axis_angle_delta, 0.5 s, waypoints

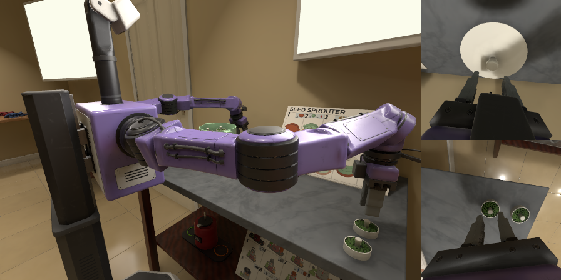R 473 -600 79, 0 0 -100, -88 -47 0, 31. L 732 77 82, 37 1 -93, -4 100 0, 53. Base. Camera -106 -715 396, 58 76 -28, 79 -61 -4

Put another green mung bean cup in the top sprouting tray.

right position: 0.2 -0.2 -4.1; rotation: -0.76 -0.59 -0.26 0.3
left position: 0.0 0.0 0.0
base: 0.0 0.0 0.0
